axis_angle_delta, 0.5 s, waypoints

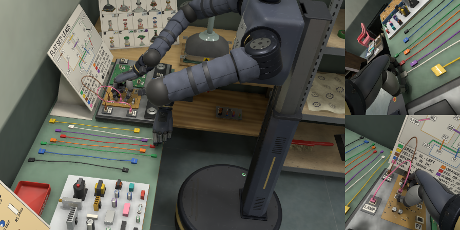R 557 -46 822, 7 28 -96, 100 -5 6, 12, tips 15 28 124, 15 66 125, 7 42 72, -10 41 63, -21 39 58. L 379 123 759, 0 0 -100, -5 -100 0, 11, tips 18 -29 106, 18 -65 108, 6 -44 74, -10 -40 66, -21 -39 60. Base. Camera 308 1279 1899, 1 -76 -65, -99 -8 7

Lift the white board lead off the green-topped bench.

right position: -0.2 -1.8 4.1; rotation: -0.11 0.81 -0.57 0.1; gripper: 1.2; thumb: 0.0 -0.1 0.0; index: 0.0 0.0 0.0; middle: -0.1 0.1 0.3; ring: 0.0 -0.1 0.2; little: 0.0 0.0 0.2
left position: 0.0 0.0 -0.1; rotation: -0.89 0.37 0.28 0.2; gripper: 0.3; thumb: 0.0 -0.3 0.0; index: 0.1 0.8 0.0; middle: 0.0 0.0 0.0; ring: 0.0 0.0 0.0; little: 0.1 0.0 -0.1
base: 0.0 0.0 0.0
